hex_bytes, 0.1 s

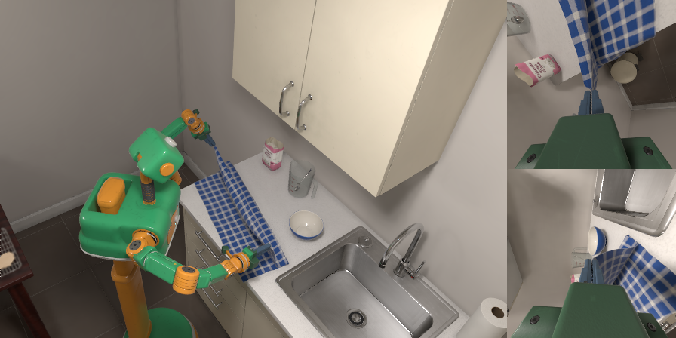R 147 1432 1056, 66 32 68, -22 95 -23, 1. L -99 1422 1631, 42 86 28, -88 47 -12, 2. Camera 1597, 5 69 72, 100 -7 0

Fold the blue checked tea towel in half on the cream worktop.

7D28A67AF81B7DB7F8FFF8358A683E77C84E89DFFF
